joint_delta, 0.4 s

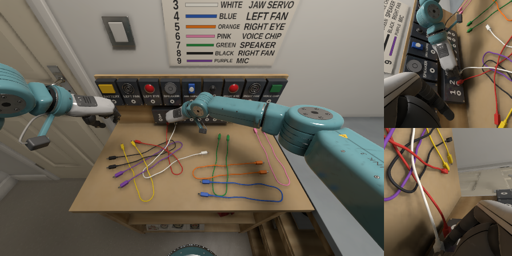R joints 90 8 -95 66 77 -29 -45, 647 76 59, 61 5 -79, -8 100 0, 0, tips 18 38 124, 16 58 126, 6 36 72. L joints 57 63 -29 130 67 -79 -10, 488 268 198, 35 24 -91, -58 82 0, 11, tips 16 -28 124, 15 -65 125, 7 -43 74. Torso joints 239. Base. Head 0 46. Camera 175 0 494, 70 0 -72, 0 -100 0

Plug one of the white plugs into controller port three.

R499490502475499502499500t501526488i506471486m500500499 L501498499498499499499499t500501500i500500500m500500500 B500500500 E501500
